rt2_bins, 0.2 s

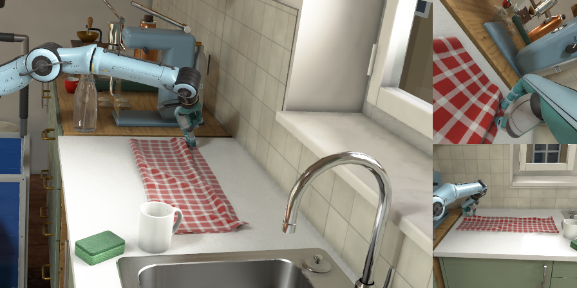R 392 811 19, 6 35 -94, -100 -2 -7, 9, tips 18 35 148, 19 73 149, 8 51 86, -12 48 77, -26 46 69. Camera 2249 284 711, -89 30 -34, 28 95 11

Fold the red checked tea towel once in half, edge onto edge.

0 124 130 128 128 128 128 203 128 123 128 128 137 128 128 128 128 128 128 128 128 128 128
